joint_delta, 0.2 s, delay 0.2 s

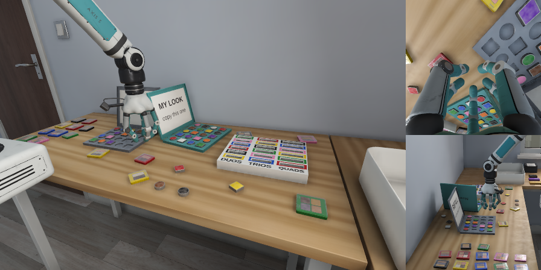R joints 20 14 125 0 40 -7, 453 -142 56, 0 0 -100, 97 -23 0, 39, tips 0 -27 147, 26 -8 147, 17 22 147, -16 22 147, -26 -8 147. Torso joints 531. Base. Camera -115 -586 333, 86 33 -38, 34 -94 -4

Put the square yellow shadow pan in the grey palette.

R651518475500506418500t500500500i500500500m500500500r500500500l500500500
